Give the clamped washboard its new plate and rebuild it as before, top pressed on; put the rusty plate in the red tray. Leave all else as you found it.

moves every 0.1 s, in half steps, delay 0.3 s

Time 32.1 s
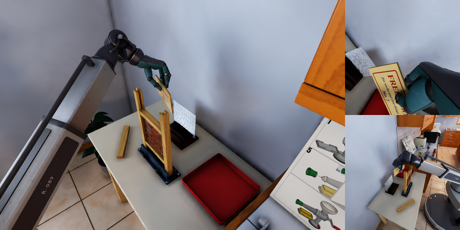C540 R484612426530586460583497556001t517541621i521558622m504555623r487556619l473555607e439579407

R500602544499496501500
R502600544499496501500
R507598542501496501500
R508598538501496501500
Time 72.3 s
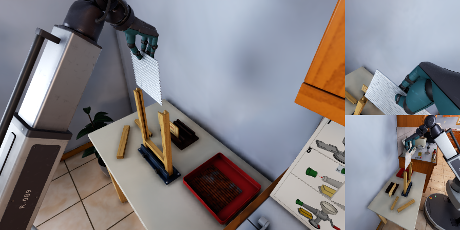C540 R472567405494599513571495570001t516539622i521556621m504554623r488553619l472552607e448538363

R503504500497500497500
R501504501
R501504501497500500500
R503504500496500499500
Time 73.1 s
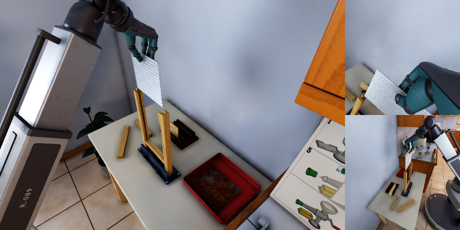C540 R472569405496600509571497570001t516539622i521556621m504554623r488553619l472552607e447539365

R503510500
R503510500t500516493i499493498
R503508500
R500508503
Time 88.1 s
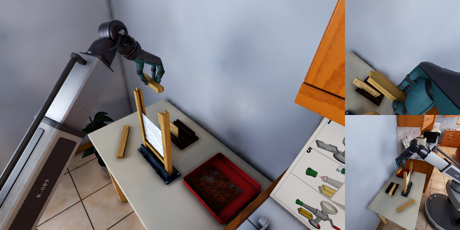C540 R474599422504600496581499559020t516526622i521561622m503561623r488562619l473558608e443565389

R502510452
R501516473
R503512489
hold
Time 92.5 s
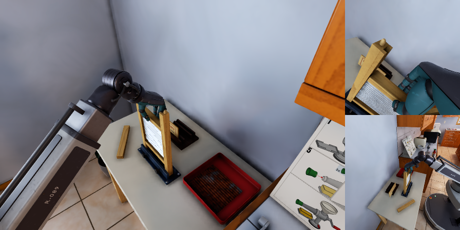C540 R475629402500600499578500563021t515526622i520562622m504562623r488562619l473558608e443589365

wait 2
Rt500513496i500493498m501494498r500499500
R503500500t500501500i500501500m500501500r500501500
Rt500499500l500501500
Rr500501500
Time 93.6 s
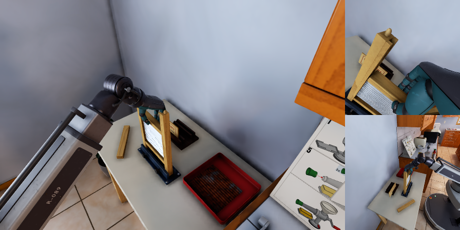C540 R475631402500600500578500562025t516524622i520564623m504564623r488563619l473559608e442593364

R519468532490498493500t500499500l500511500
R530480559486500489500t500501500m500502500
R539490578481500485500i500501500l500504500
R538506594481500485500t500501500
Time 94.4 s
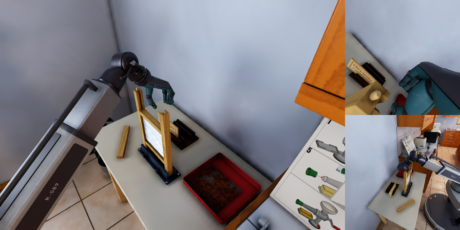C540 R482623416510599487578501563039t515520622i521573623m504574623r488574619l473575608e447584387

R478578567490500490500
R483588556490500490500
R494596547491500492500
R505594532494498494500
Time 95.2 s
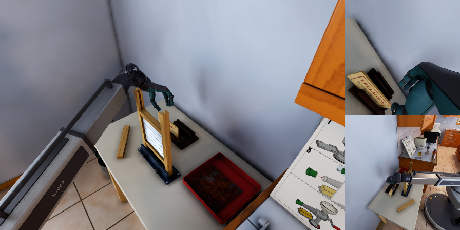C540 R482654449526591467578500563039t515521622i521574623m504574623r488575619l473576607e441612423

hold
R501498499500500500500
hold
R501500499t500502500m500499500r500498500l500498500
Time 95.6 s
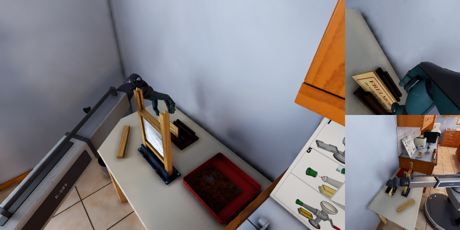C540 R483664451528590466578500563039t515521622i521574623m504574623r488575619l473576607e441622425

R503514500t500505500i500496500m500496500r500495500l500495500
R503530500r500495500
R503544500t500504500m500496500r500495500l500494500
R501550499t500504500i500497500m500496500r500495500l500492500
R501544499i500497500m500496500r500495500
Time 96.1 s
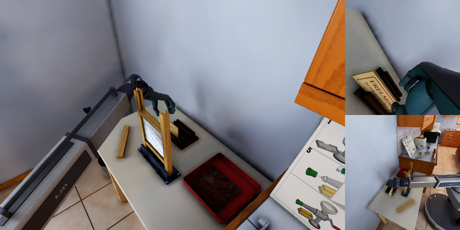C540 R484665451528590466578500563037t515521622i521573623m504574623r488573619l473575608e441623425

R501532501t499504500i500497500m500496500r500495500l500494500
R501514501t499504500i500497500m500496500r500495500
R501504499t500504500i500497500m500496500r500495500l500496500
Rt500504500i500497500m500496500r500495500
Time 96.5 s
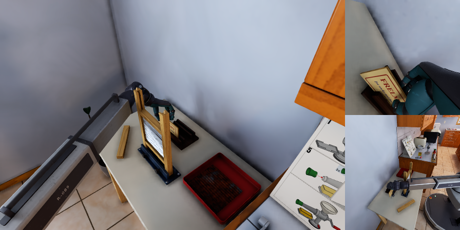C540 R484676451528590466578500563026t516527622i521568623m504568623r488566619l473565608e441631425

Rt500504500i500496500m500496500r500495500l500497500
Rt500504500i500496500m500496500r500495500l500497500
Rt500504500i500496499m500496500r500495500l500497500
Rt500504500i500496499m500496500r500495500l500496500
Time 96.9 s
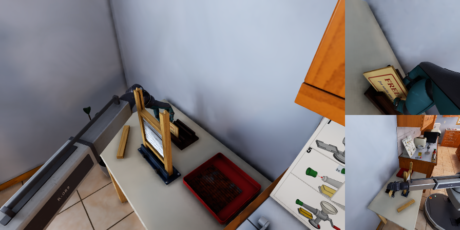C540 R484678451528590466578500563017t515532622i521564623m504563623r488560619l473561608e441633425

Rt500504500m500495500l500496499
Rt500499500i500501500m500495500r500500499
Rm500495500r500500499
R503500500500502500500m501500500l500501500
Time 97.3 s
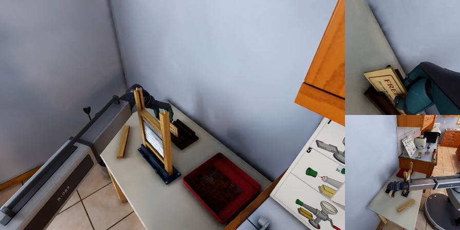C540 R484678451528590466578500563008t515536622i521560622m504558623r488554620l473558608e441633425

Rm500501500
hold
Rt501507498i500502501m500497499
Rt501513495i500499500m500495498r500499500
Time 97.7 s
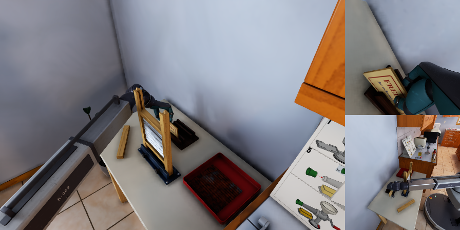C540 R484678451528590466578500562008t515535622i521560622m504554623r488554619l473554607e441633425

Rt502518493i500496499m501494498
Rr500497499
Rt502514495i500497499m501492497r501496498
Rt501513495m500491496r501495498
hold
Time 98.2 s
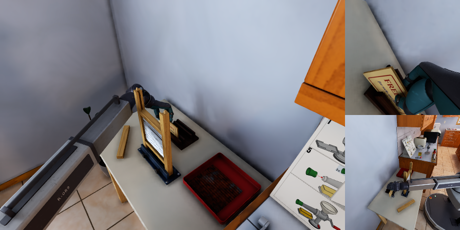C540 R484678451527590466578500562004t515538621i521559622m504555623r487555620l473555607e441633425

Rr500496499
hold
R501496499
R501480499
R501462499
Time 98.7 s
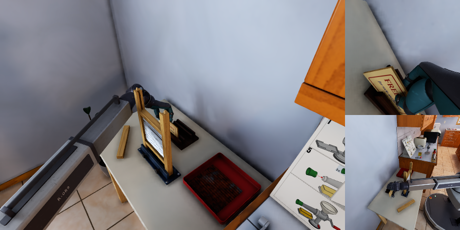C540 R484678451528590466578500562002t515538621i521557621m503555624r487554620l473555607e441633425

R500446500500500500500t501514495i500498500m501491496r501495498
R501434499499498501500
R501418496497498500500i500495499m501491496r500499500l500499500
R501406493496496502500i499492497
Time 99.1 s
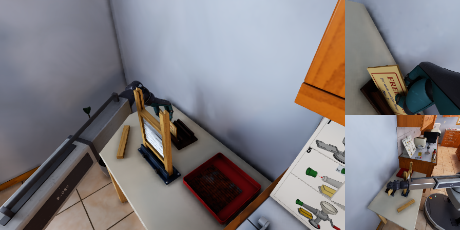C540 R484674451527590466578500562002t515539621i521557621m503555624r487553619l473555607e441630425

R498402484496494502500
R497400475496496502500
R496404466496496502500
R499406458496496502500t498512495i500493498r500499500
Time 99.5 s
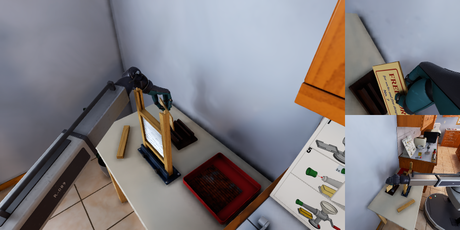C540 R483653450528589465576502565001t517540621i520559622m503553623r487551619l473554607e442615425

R500410450496496499500
R503412448496496499500
R507412449496496502500
R509412450
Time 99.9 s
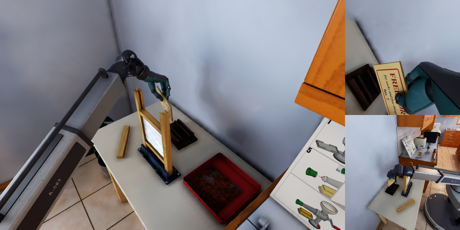C540 R482635443528589464574504567001t516540621i520559621m503553623r487551619l473554607e441596419

R512410450497498500500
R510410452497498500500
R507410452496498502500
R503414448496498502500t498511495m501491496r500501500
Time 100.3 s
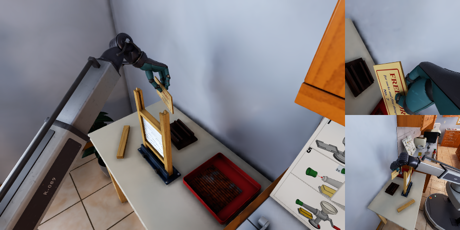C540 R483613430529588462572505569001t516540621i520559622m503553623r487550619l473554607e442579409

R493422444497498500500
R480434442
R463454443
R454474447
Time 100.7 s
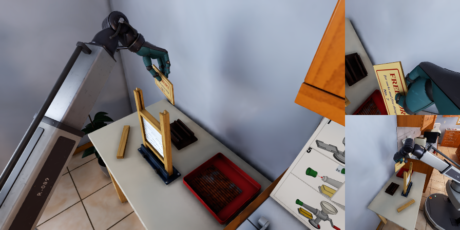C540 R484594419530587461571507570001t516540621i520559622m503553623r487551619l473554607e443562400

R458490460497498500500t497511496m502492496r500499500
R470500474
R487502488
R497502497
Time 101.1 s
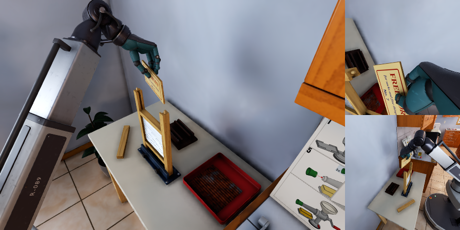C540 R475585407530587461570507571001t516540621i520559622m503553623r487551619l473554607e436554388

hold
hold
R503502500499498501500
R503502500496494502500
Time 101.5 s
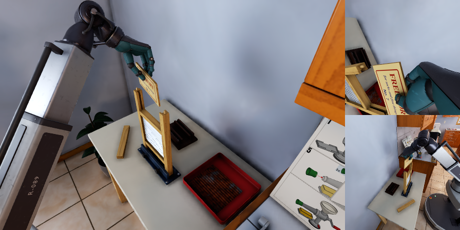C540 R472585404530587461570508571001t516540622i520558621m504553623r487550619l473554607e432554385

R503502500494490500500
R501502499494488500500
R501502499494490500500
R500502500494490500500t496511496r500501500
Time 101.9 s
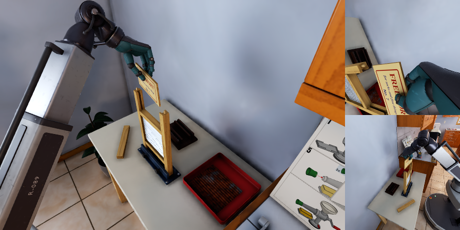C540 R472585404531586460568509572001t516540622i520558621m504553623r487550619l473554607e432554385

R501502501494490500500
R503502500494492500500
hold
hold
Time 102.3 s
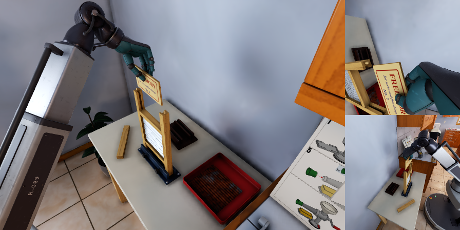C540 R472586404535584459562513578001t515540622i520558621m504553624r487550619l473554607e432554384

hold
R503504500
R503508500500502500500
R503510500499504501500
R501508501499504501500
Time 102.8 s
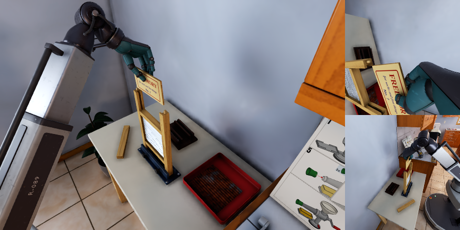C540 R472586404536583458560514579001t515540622i520558621m504553624r487551619l473554607e432554384

R501508501
R503510500500502500500
R503510500
R503510500
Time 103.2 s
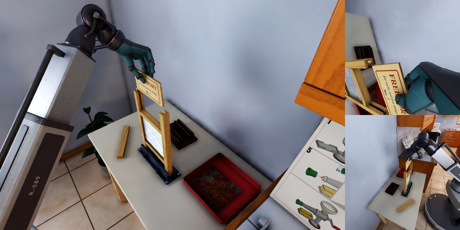C540 R472588404535583457561515578001t515540622i520558621m504553624r487551619l473554607e432556385

R503510500
R503508500
R500508503
R499508504
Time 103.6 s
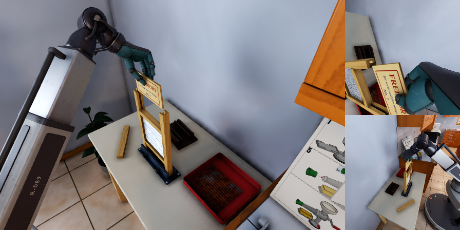C540 R472590404534583457562515577001t515540622i520558621m504553624r487551619l473554607e432558385

R500508503501500501500
R503506500
R504506498503500503500
R504508498
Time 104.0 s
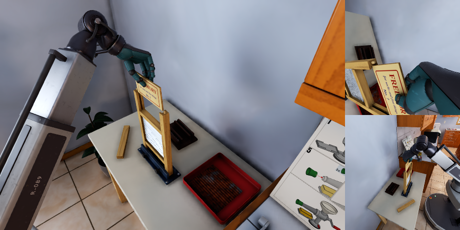C540 R471592405534583457562515577001t515540622i520558621m504553624r487551619l473554607e432559386

R504508498503500503500
R504506498
hold
hold
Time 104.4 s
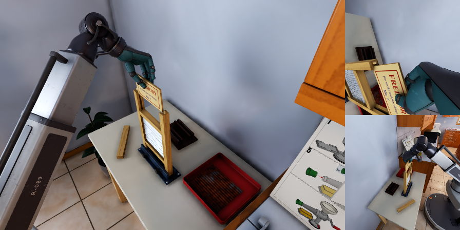C540 R472593405533584458562514577001t515540622i520558621m504553624r487551619l473554607e433561385

R501500499
hold
R503500500
hold
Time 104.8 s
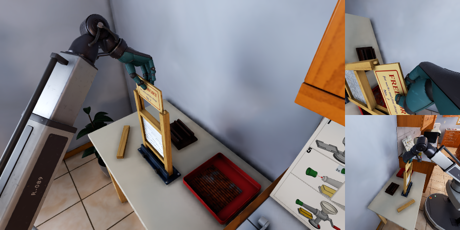C540 R472594404532585459562514578001t515540622i520558621m504553624r487551619l473554607e433561384

R504508498501500501500
R506520497504500504500
R506536497504500504500
R504554496503500503500t496512495i501494499m501490495r500499500
R503564497
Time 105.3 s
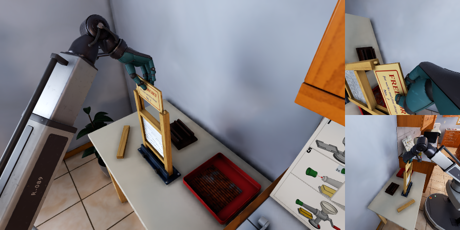C540 R472595404532585459562514578001t515540622i520558621m504553624r487551619l473554607e433562384

R503564500
R503552500
R501534499
R501518499
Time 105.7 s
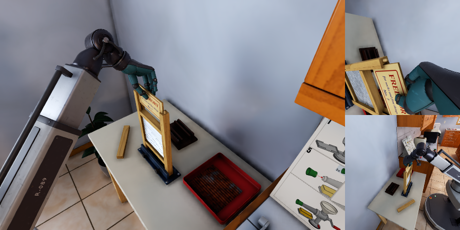C540 R472606404530587461561514578001t515539622i521558622m503553623r487550619l473554607e434571381

R501506501
hold
hold
hold
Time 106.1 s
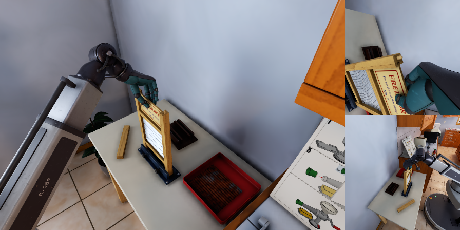C540 R472614404530587461561514578001t515539622i521558622m503553623r487550619l473554607e434578381

Rt498506498i500497499m501495498
Rt500501500i500501500m500501500
R503500500t500499500r500501500l500501500
hold
Rt500499499i500501500m500500499r500502500l500502500
R503496500t500499500m500501500r500502500
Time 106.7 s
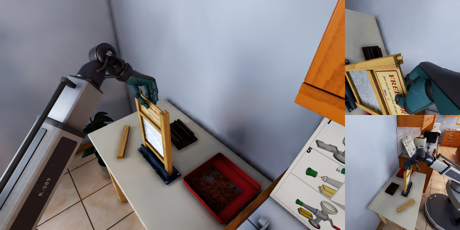C540 R472614404530587461561513578003t515538622i521559622m504554624r487550619l473554607e434578381

R503482500t499495500i500505501m500506500r500506500l499505501
R501464499t499492500i500507501m500511500r500508500l499510501
R499454499t500490500i500509501m500512500r500512500l498513501
R494450497500502500500t500490500i500510500m501512499r500514500l499514500
R480456495503506500500t500489500i500511500m501511499r500516500l499514499
